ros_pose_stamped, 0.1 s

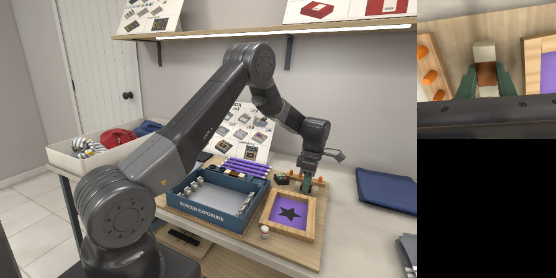R 650 -293 835, 0 0 -100, -100 4 0, 27. Base. Camera -158 -326 1286, 82 46 -34, 49 -87 0
pose: {position: {x: 0.6503, y: -0.2928, z: 0.8349}, orientation: {x: 0.691, y: -0.723, z: -0.001, w: 0.002}}
gripper: {position: 0.0274}
base: {forward: 0.0000, left: 0.0000, turn_left: 0.000}

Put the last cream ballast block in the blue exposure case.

pose: {position: {x: 0.6498, y: -0.2917, z: 0.8427}, orientation: {x: 0.691, y: -0.723, z: -0.001, w: 0.002}}
gripper: {position: 0.0184}
base: {forward: 0.0001, left: 0.0000, turn_left: -0.001}
